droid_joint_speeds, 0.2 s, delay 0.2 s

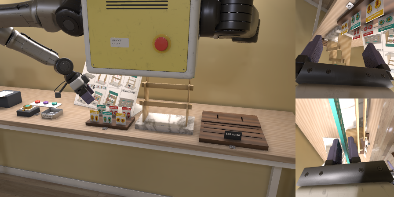R joints 81 19 -88 105 81 -91 -5, 457 -6 276, 0 0 -100, -100 0 0, 18. L joints 31 92 -80 135 65 -22 -19, 266 324 155, 26 -51 -82, 89 45 0, 94. Torso joints 587. Base. Camera -703 -172 508, 92 21 -32, 23 -97 0

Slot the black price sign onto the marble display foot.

[0.00, 0.38, 0.10, 0.63, -0.07, 0.01, 0.67, 0.81, 0.00, 0.01, 0.00, 0.00, 0.02, 0.00, -0.02, 0.00, 0.000, 0.000, 0.000, 0.00]
